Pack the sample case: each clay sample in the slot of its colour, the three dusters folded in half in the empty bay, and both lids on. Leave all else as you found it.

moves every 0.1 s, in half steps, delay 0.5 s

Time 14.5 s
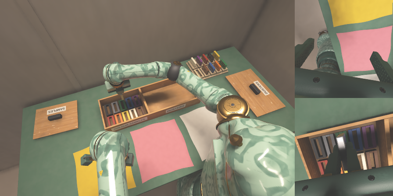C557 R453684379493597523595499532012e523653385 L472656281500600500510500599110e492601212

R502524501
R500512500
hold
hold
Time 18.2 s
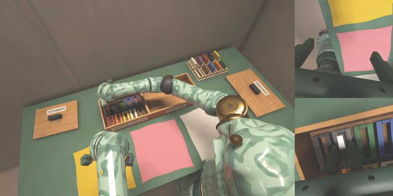C557 R443709374492597523595500533019e518665376 L472656281500600500510500599110e492602212

R502454501
R503440500
R512428504
R526426512
R558450526
R587480537e572492561
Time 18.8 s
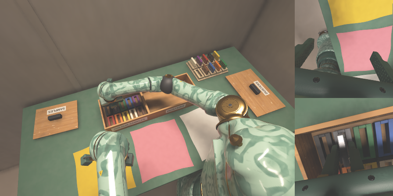C557 R443706374492597523595500533019e517664377 L471656281500600500510500599110e492602212

R601498545e589498564
R601500545500500497507e596492559
R602500544
R603500542
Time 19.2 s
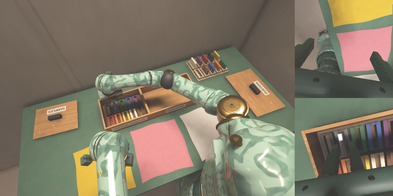C557 R446692375491597523594500533019e518657380 L471656281500600500510500599110e492602212

R605500543498502499500
R604500545
R602502544
R602500544
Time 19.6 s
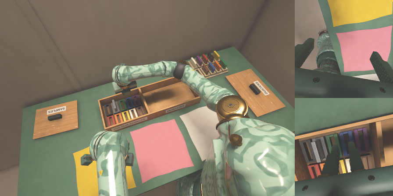C557 R465689384491597524594501533026e536655393 L472656282500600500511500599110e492602212

R602500544
R605500543
R603500542498500499500
R602498544
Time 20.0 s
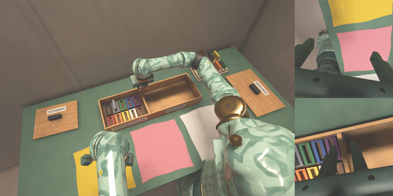C557 R486689393491597524595501533026e559649401 L472656282500600500510500599110e492602212

R601498542e593456459
R601498542e591468455
R601500542e582480454
R601500542e576486452
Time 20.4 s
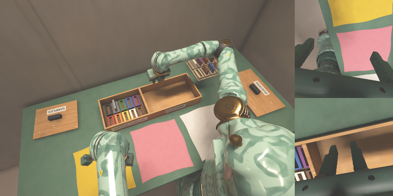C557 R507690402491597524595500533026e583632401 L472656282500600500510500599110e492602212

R601500542e571494451
R601500542e564500451
R601500542498500499500e559506451
R601498542e552512454
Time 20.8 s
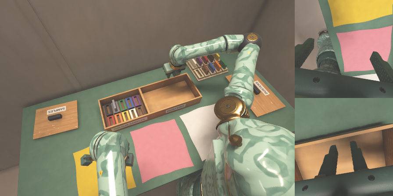C557 R528689412491597524594501533026e603621393 L472656281500600500510500599110e492602212

R599498541e547516457
R599500541e543520459
R601500542e533520465
R599500541e528520469
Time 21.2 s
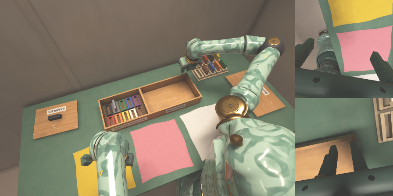C557 R549690421491597524595501533026e619620382 L472656281500600500510500599110e492602212

R591500538e522522477
R579504534e516532485
R558516526e512540494
R538528516e506532499
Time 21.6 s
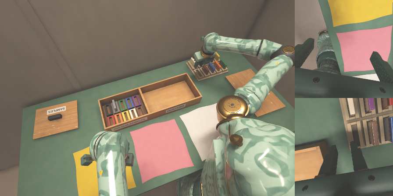C557 R570689431491597523594501533026e630623373 L472656281500600500510500599110e492602212

R518530509
R506524502
R500512500
hold
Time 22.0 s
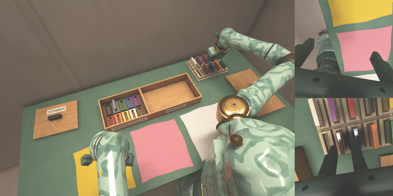C557 R589690439491597523594501533026e635629367 L472656281500600500510500599110e492602212

hold
hold
hold
hold
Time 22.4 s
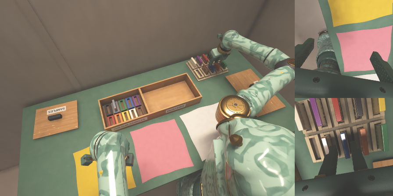C557 R594696441492597524594500533026e636634367 L472656281500600500510500599110e492602212

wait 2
R500512503
R500528503
R502540501498502499500
R501544498
R500538500e499526504
R501528498
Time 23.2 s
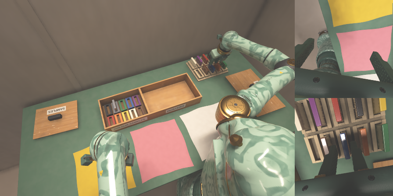C557 R594696441492597524595500533026e636634367 L472656281500600500510500599110e492602212

R501514498
hold
hold
R500498500500500500497
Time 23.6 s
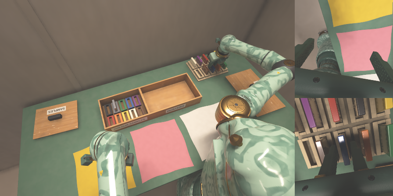C557 R594704442493597523595500532026e636637368 L472656282500600500511500599110e492602212

hold
R500498500500500500497
hold
R501500498500500500497
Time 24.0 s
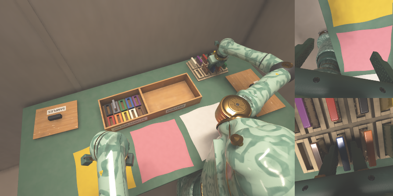C557 R594708442493597523595500532026e636640369 L472656281500600500510500599110e492602212

hold
R500498500500500500497
R500498500
R500500500500500500497
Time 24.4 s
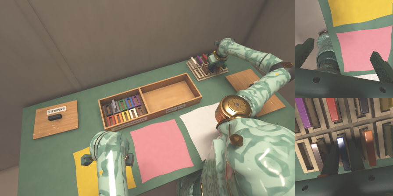C557 R594708442493597523595500532020e636640369 L472656281500600500510500599110e492602212

hold
R501500498500500500497
hold
hold
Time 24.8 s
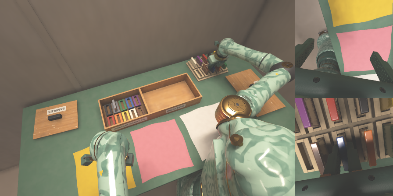C557 R594708442493597523595500532014e636640369 L472656281500600500510500599110e492601212

hold
R502490501
R502480501
R500466500
R501452498
R501438498e501474496
R497428498e499468494
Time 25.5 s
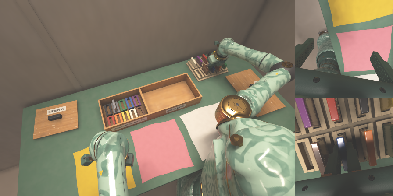C557 R594708442493597523595500532012e636640369 L472656281500600500510500599110e492602212

R477424490
R457430481
R431454469
R413482460e481470516
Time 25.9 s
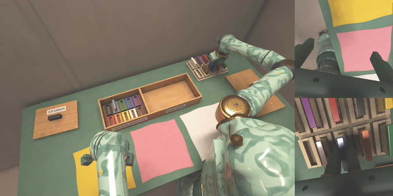C557 R594701442493597523595499532012e636636368 L472656282500600500510500599110e492601212

R403496456e476480525
R401500456
R401498456500500503500
R402500454e460480537
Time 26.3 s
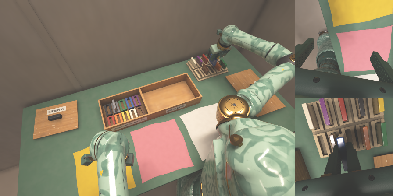C557 R590686440493597523595499532012e635627367 L472656282500600500510500599110e492602212

R402498454e453486543
R403498456e447488545
R403498456e438490546
R402500454e433496547
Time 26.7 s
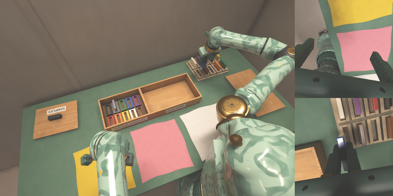C557 R570684431493597523595499532012e629621372 L472656282500600500510500599110e492602212

R402500454e426504549
R402498457502498501500e421512549
R402498457e417522548
R403498456e414536546
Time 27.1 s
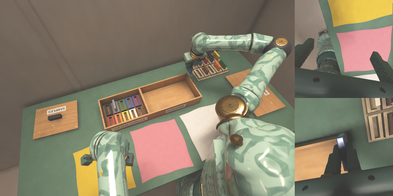C557 R549684421492597523595500532012e619617381 L472656282500600500510500599110e492602212

R402498454
R402498454
R401498456
R401498456
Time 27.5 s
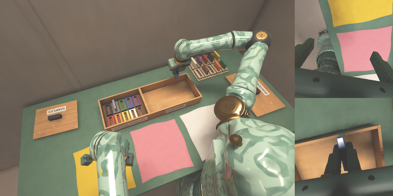C557 R528684411492597523595500532012e603617391 L472656282500600500510500599110e492602212

R402500457e374632498
R401500456502500504500
R399494452e381548472
R401496452e391514469
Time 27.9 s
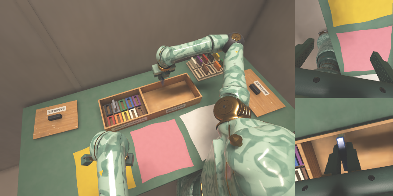C557 R508684402493597523595500532012e583627400 L472656281500600500510500599110e492602212

R406506455e407498468
R416522462502498501500e424496468
R444542475e455510477
R474558488
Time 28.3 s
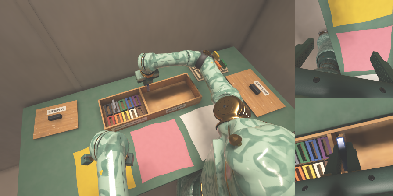C557 R487684393492597522595500532012e557652401 L472656282500600500511500599110e492602212

R492560497
R499550502
R502538501
R503526500
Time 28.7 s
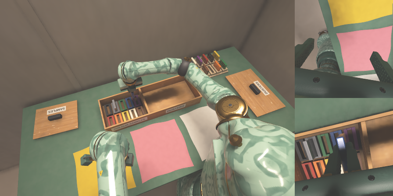C557 R467687383492597523595500532012e537654393 L471656281500600500510500599110e492601212

R503512500
hold
hold
hold
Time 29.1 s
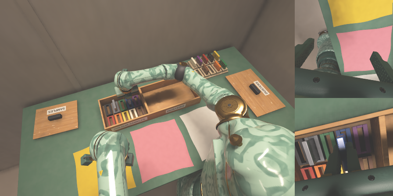C557 R463698381492597523595500532012e535660391 L472656282500600500511500599110e492602212

hold
hold
R501498498
hold
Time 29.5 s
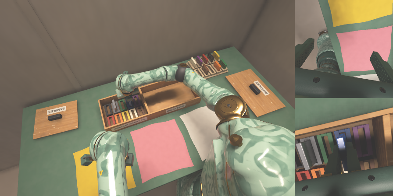C557 R464702381491597523595501533012e536661391 L471656281500600500510500599110e492602212

hold
R501502498
R501506498
R500508500
R500508500
R500512500
R501514498
R501514498
R501514498
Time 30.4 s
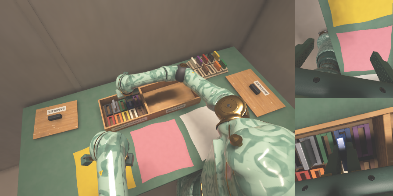C557 R464703381491597523595501533012e536662391 L472656281500600500510500599110e492602212

R501512498
R501510498
hold
hold
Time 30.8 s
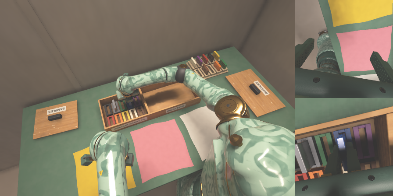C557 R463706381491597523595501533012e536663391 L472656281500600500510500599110e492602212

hold
R501500498500500500507
hold
hold
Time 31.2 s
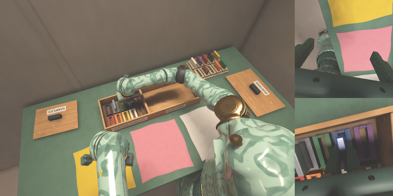C557 R463709381491597523595501533012e536664391 L472656282500600500510500599110e492602212

hold
hold
hold
R502484501
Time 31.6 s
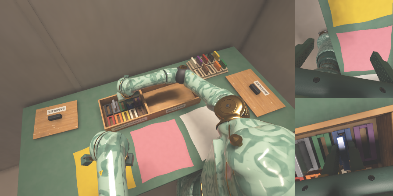C557 R463709381491597523595501533019e536664391 L472656281500600500510500599110e492602212

R502470501
R502454501
R503440500
R511426506
R526424512
R556448525
R585478536
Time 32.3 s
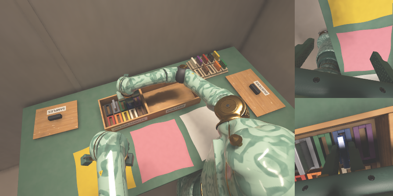C557 R464706381491597523595501533019e536663391 L472656282500600500510500599110e492602212

R601496542
R602500544500500497507
R602502544
R604500545
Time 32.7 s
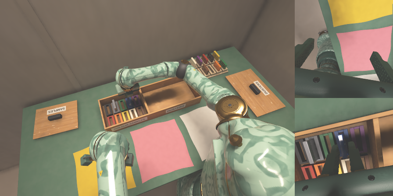C557 R466692382491597523594501533019e537656393 L471656281500600500510500599110e492602212

R605500543
R605500543498502499500
R603500542
R602500544498500499500
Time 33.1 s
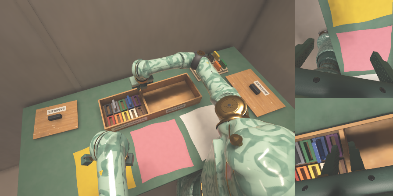C557 R485689391491597524594501533026e557649401 L472656282500600500511500599110e492602212

R602498544
R601498542e592464454
R602500541e586478452
R601500542e580486450
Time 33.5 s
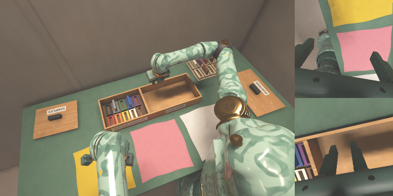C557 R506689400491597524595501532026e582634401 L472656282500600500510500599110e492602212

R602498544e574492448
R601500542e568502449
R601500542e561506448
R601500542e554512451
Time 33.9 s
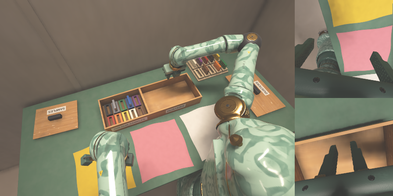C557 R527689410491597524595501533026e603622393 L472656281500600500510500599110e492602212

R601500542e547514453
R601498542498502499500e541518458
R601498542e536522462
R597500540e531532468
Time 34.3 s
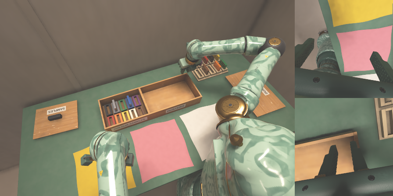C557 R548689419491597524595501533026e620620382 L472656281500600500510500599110e492602212

R578498533501500498500e528576479
R558498526e519636492
R548498523e500654500
R549500524e485626504
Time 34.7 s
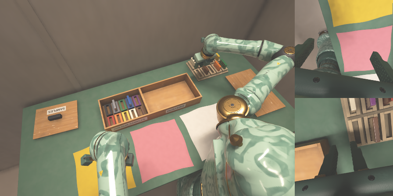C557 R570689428491597523595501532026e631623372 L472656281500600500510500599110e492602212

R567498530e480590503
R586498539e484552505
R590500540e490526503
R583502537e491510508
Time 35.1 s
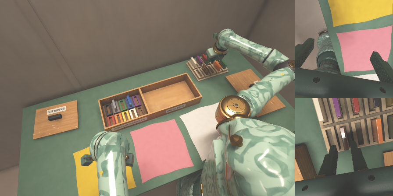C557 R587689435491597523595501532026e637640367 L472656281500600500510500599110e492602212

R562512527e492512504
R541524518e489522504
R520528510e492522501
R506522505
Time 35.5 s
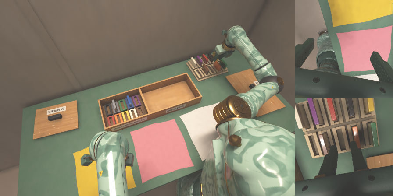C557 R601689442491597523595501532026e634661367 L472656281500600500511500599110e492602212

R502512501501500498500
hold
hold
hold
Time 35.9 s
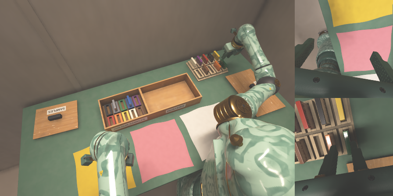C557 R614693448491597523595501532026e632664368 L472656281500600500510500599110e492602212

hold
R500508500
R500518500
R500528503e490526497
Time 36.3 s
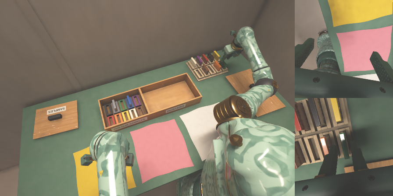C557 R615696448492597523595500532026e631666368 L472656281500600500510500599110e492602212

R500534503e478542503
R499536502e469552505
R500534500e466554502
R501526498e469544502
R501518498e476530502
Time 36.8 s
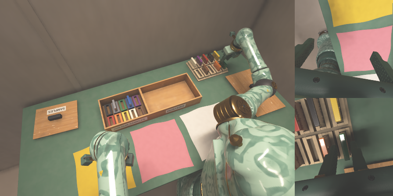C557 R615699448492597523595500532026e631667368 L472656281500600500510500599110e492602212

R500510500e487516500
hold
hold
hold
